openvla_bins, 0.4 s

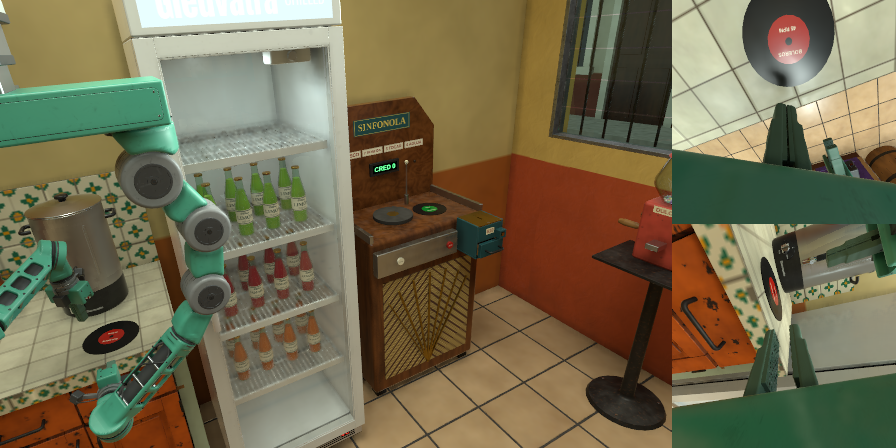R -641 407 1212, -45 -25 86, -11 -94 -33, 16. L -765 295 1285, 9 86 50, 98 1 -18, 0. Base. Camera 1760, -7 -91 -40

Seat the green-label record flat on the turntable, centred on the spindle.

133 124 120 127 128 127 39 126 121 106 128 128 128 0 128 128 128
